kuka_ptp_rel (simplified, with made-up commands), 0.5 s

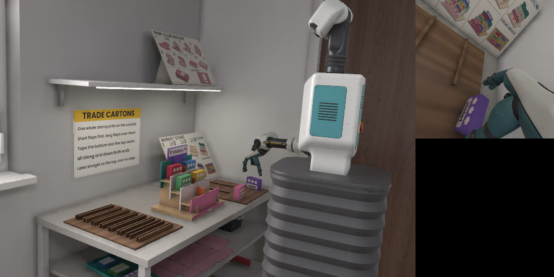R joints 17 49 59 38 -48 -1, 439 -684 109, -5 -14 -99, 93 -37 0, 92, tips 15 -7 124, 24 100 126, 7 100 125, -10 40 66, -21 39 59. Torso joints 451. Base. Camera -158 1262 575, 41 -90 -15, -91 -42 6

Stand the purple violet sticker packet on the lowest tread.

PTP_REL {A1 -0.36, A2 0.05, A3 0.68, A4 -0.31, A5 -0.18, A6 0.60}
GRIP(91.9)
SET_base({forward -5.2, left -27.7, turn_left -0.12})
